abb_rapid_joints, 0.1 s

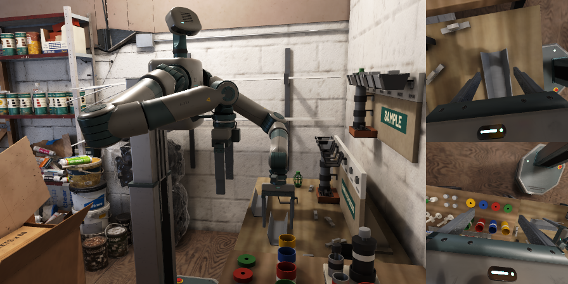R joints -31 73 37 132 82 -103 32, 338 -511 342, 0 0 -100, 0 100 0, 128. L joints 60 2 -103 84 -119 63 -1, 477 -147 55, 0 -20 -98, -100 0 0, 95. Torso joints 859. Base. Camera 522 -1449 640, -22 96 -18, 97 22 -3
T_ROB_R: MoveAbsJ [-30.6,73.3,36.5,132.2,82.3,-103.1,32.0], vmax, fine, tool0;
T_ROB_R: g_MoveTo 128.0;
T_ROB_L: MoveAbsJ [60.4,2.4,-103.0,83.8,-118.9,63.0,-1.1], vmax, fine, tool0;
T_ROB_L: g_MoveTo 94.9;
Set_torso [859.0];
Set_base [0.0,0.0,0.0];

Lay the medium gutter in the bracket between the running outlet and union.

T_ROB_L: MoveAbsJ [59.2,1.6,-103.4,81.4,-119.5,61.8,-2.1], vmax, fine, tool0;
